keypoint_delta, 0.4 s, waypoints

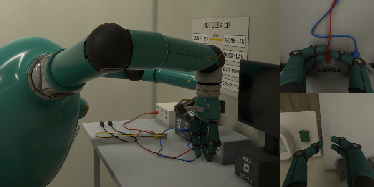R 165 316 985, -1 100 0, -30 0 95, 19, tips 0 -18 145, 12 17 147, -12 17 147. L 227 434 1412, -5 100 -1, -23 0 97, 3, tips 0 11 129, 12 -9 131, -12 -9 130. Base. Camera 471, 0 17 99, 100 0 0

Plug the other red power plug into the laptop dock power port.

R501501500502500496499499505t500500500i500500500m500500500 L513500506501500495499500503t500482487i500515490m500515490 B500500500
